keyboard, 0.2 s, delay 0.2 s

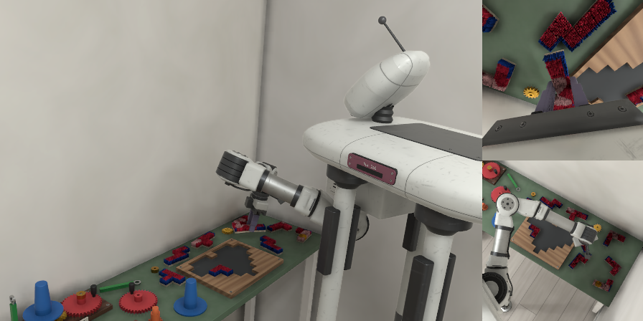R 79 740 1590, -21 98 -4, 23 1 -97, 29. Base. Camera 814, 2 29 96, 100 -6 0

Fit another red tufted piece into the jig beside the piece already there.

> a9 s46 q10 x5
